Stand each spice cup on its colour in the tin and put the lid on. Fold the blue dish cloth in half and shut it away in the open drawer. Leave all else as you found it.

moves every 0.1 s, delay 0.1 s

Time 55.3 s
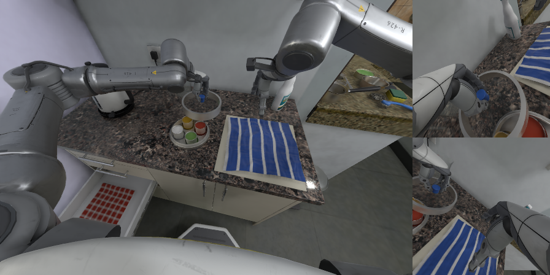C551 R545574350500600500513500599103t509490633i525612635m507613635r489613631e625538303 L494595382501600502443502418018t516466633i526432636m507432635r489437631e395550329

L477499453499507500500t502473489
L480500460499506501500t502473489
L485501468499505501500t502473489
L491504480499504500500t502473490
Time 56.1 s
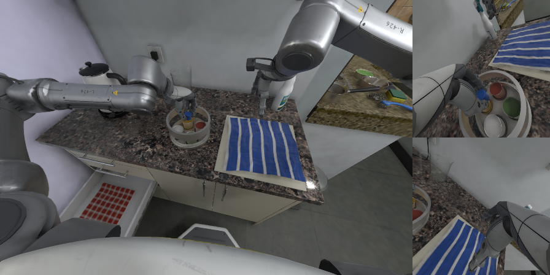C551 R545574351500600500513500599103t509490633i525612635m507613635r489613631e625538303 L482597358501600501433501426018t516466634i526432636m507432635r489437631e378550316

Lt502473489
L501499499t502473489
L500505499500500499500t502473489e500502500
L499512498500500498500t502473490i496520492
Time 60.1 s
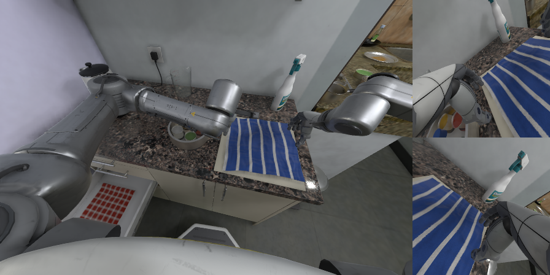C551 R590609340500600502515498599068t512509634i525593636m506593635r489594631e653546259 L526605350501600502477502403068t512491634i525407635m506407635r489406631e428563342

R499508500 L515518496501494500500
L504514498
L500508498
hold
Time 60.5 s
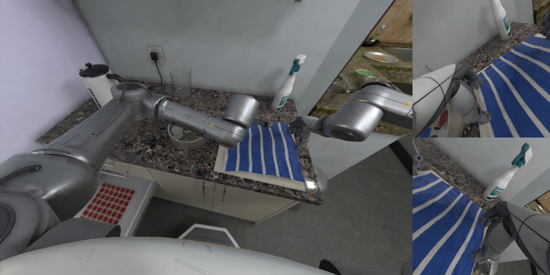C551 R591613340500600502515498599069t512508634i525593636m506594635r489594631e653548258 L532612349500600502485502401068t512491634i525407635m506407635r489406631e441569342

L499499499
hold
R499500499
hold
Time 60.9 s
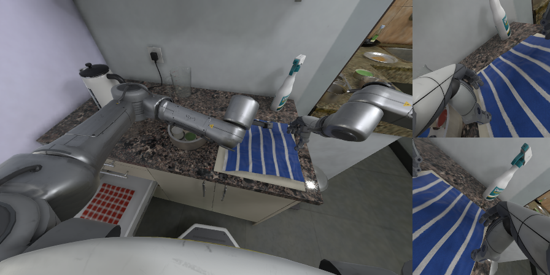C551 R591613340500600502515498599069t512508634i525593636m506594635r489594631e653548258 L532613349500600502485502401068t512491634i525407635m506407635r489406631e441569342

hold
L498499500
hold
hold
hold
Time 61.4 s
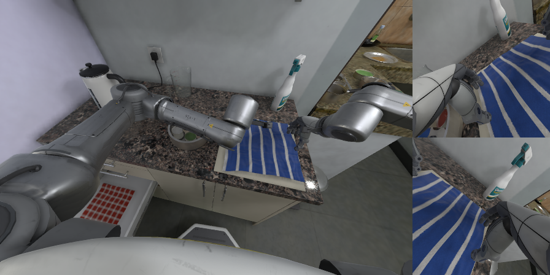C551 R591613340500600502515498599069t512508634i525593636m506594635r489594631e653548258 L532613349500600502485502401068t512491634i525407635m506407635r489406631e441569342

R498503499 L499504498
R498508498 L498509497
R498514498 L498515497
R498516498 L499518497e499509498
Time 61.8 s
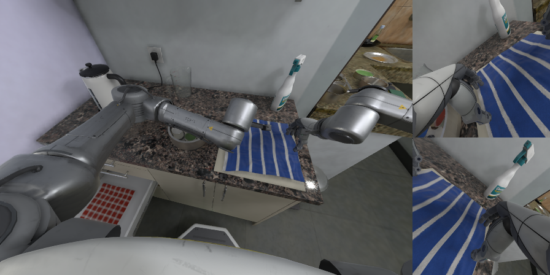C551 R591616340500600502515498599069t512508634i525593636m506594635r489594631e653549258 L532615349500600502485502401068t512491634i525407635m506407635r489406631e440571341

R498514498500501500500 L499515498
R498510498 L499510499
R498506499 L498507499
R499504499 L499505499
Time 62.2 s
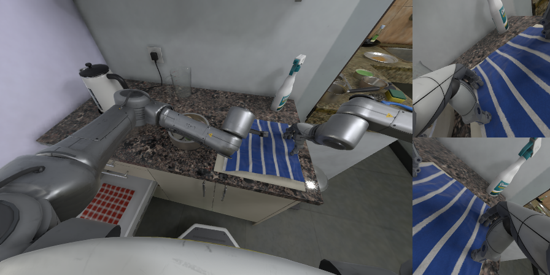C551 R590622339500600502516498599069t512508634i525593636m506594635r489594631e653553259 L532622348500600502485502401068t512491634i525407635m506407635r489406631e440574340

R499502499 L499502499
hold
hold
R499502500t500503500i500499500m500498500r500498500 L499502500500500500500t501497500i500502500m500502500r500502500
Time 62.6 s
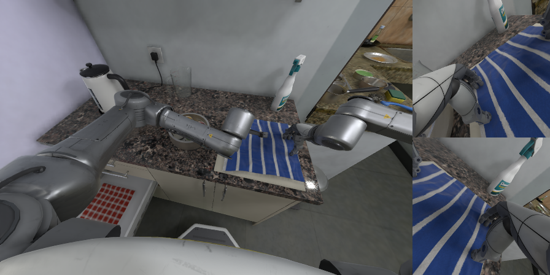C551 R590622340500600502516498599069t512508634i525593636m506594635r489594631e653553260 L532622349500600502485502401068t512491634i525407635m506406635r489406631e440575341

Rt501506500i500496500m500495500r500495500 L499503500t501493500i500505500m500505500r500505500
R499502499r500495500 Lr500505500
Ri500495500m500495500r500495500 Lt501494500i500505500r500505500
Ri500495500m500495500r500495500 Li500505500m500505500r500505500
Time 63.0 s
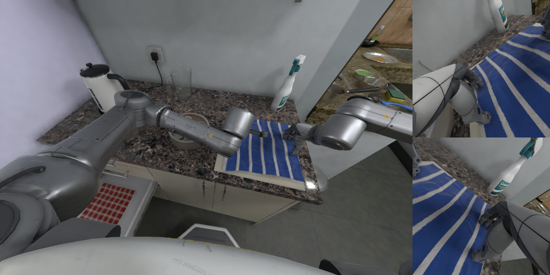C550 R590622340500600502516498599066t512509634i525590636m506592635r489589631e653553260 L532622349500600502484502401066t512491634i525410636m506408635r489411631e440575341

Ri500495500m500495500r500495500 Li500505500r500505500
Rt500502501i500495500m500495500r500495500 Lt500498500i500505500m500505500r500505500
Ri500495500m500495500r500495500 L499503499i500505500m500505500r500505500
Rt500501500i500495500m500495500r500495500 Li500505500m500505500r500505500
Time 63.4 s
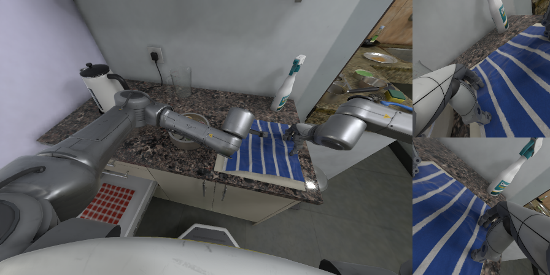C551 R590622340500600502516498599062t512508634i525584636m506588635r489583631e653553260 L532622349500600502485502401064t512492633i525413636m506410635r489417631e440575341

Ri500494500m500495500r500495500 Li500505500m500505500r500505500
Ri500494500m500495500r500495500 Li500505500m500505500r500505500
Rt500501500i500494500m500495500r500495500 Lt500498501i500506500m500505500r500505500
Ri500496499m500494499r500495500 Lm500505500r500505500
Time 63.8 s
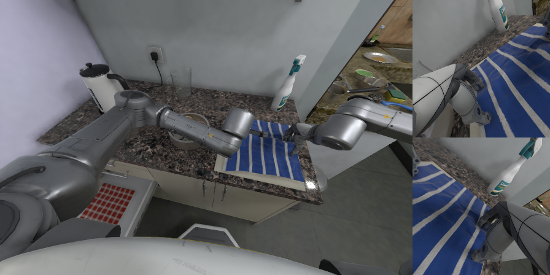C551 R591622340500600502516498599059t511507634i525581636m506584636r489576631e653553260 L532622349500600502485502401062t512492634i525414636m506413635r489424631e440575341

R499503498i500498499r500495500 Li500506500m500505500r500505500
Rm500495500r500495500 Lt500499500i500507500m500505500r500505500
Rm500496500r500495500 Lm500505500r500505500
Rm500496500r500495500 Li499502499m500505500r500505500
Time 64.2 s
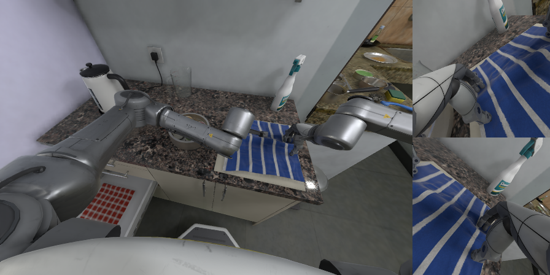C551 R591622340500600502516498599055t512508634i525579635m506579635r489570631e653553260 L532622349500600502485502401058t512492634i525417636m506419636r489430631e440575341

Rm500495500r500495500 Lm500505500r500505500
Rr500495500 Lm500505500r500505500
Rm500495500r500495500 Lt500498500m500501500r500502500
Rr500495500 Lt501491500i500503500m500502499r500490500
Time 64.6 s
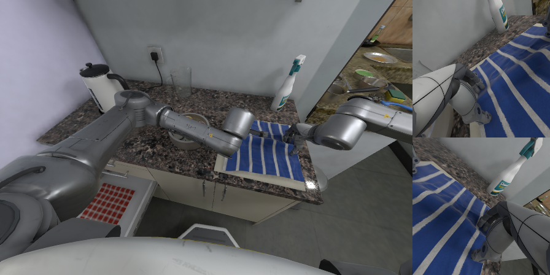C551 R591622340500600502516498599054t512507634i525579635m507576635r489563631e653553260 L532622349500600502485502401056t512492634i524419635m506422636r489437631e440575341

Rt501507500i500499500m500499500r500510500 Lt501485499i500507499m500504498
Rt501514500i500495500m500497499 Lt501480498i500509498m500507498r500493500
Rt502520499i499492499m500495499r500508500 Lt501480498i500509498m500506499r500499500
Rt502521498i499492498m500493498r500501500 Lt501481498i500507499m500505500r500503500
